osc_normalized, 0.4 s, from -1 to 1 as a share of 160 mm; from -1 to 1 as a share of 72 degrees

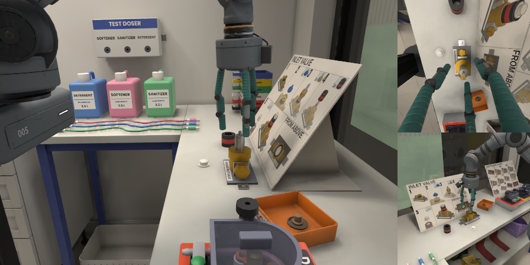R 537 189 119, 4 2 -100, 74 67 5, 70. Camera 464 -437 311, -4 95 -32, 100 3 -2

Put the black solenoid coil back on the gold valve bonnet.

[-0.030, 0.508, 0.050, 0.103, -0.101, 0.124, 0.02]
